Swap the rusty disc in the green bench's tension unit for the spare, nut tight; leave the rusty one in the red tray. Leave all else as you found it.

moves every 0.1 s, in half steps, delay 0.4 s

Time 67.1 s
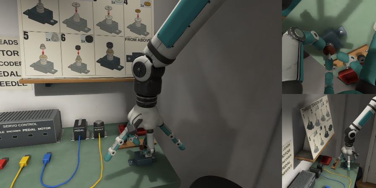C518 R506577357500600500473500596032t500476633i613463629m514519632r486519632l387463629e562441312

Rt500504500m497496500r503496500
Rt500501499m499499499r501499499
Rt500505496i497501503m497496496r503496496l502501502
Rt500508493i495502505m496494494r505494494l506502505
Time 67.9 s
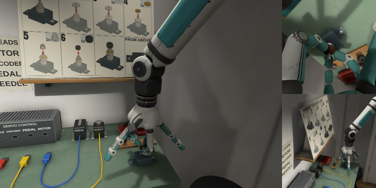C518 R506577357500600500473500596019t500483633i612463630m510514633r489514633l388464630e562441312

Ri494502504l506502504
R502496498i494502504l506502504
R502488498i494502504
R502476498i493502504l505502503
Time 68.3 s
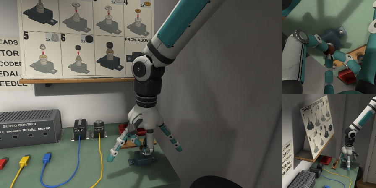C518 R506577357500600500473500596019t500483633i604466636m510514633r489514633l396466637e562441312

R502470498
R502470498
R500472498i496502502l503501501
R500472502
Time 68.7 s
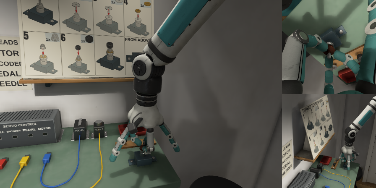C518 R506576357500600500473500596019t500483633i597468641m510514633r489514633l402468641e562440312

R499468516506496503500i497501501l503501501
R498468536511492504500l503501502
R493476562521486508500
R488486583528480513500
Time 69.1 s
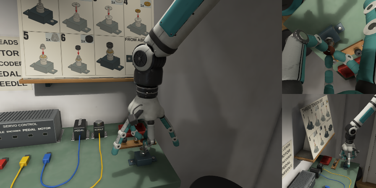C518 R506570357500600500473500596019t500483633i591470644m510514633r489514633l407470643e564437310

R486498595530478515500
R487508599532478514500
R487522599532478514500
R488534593530480513500
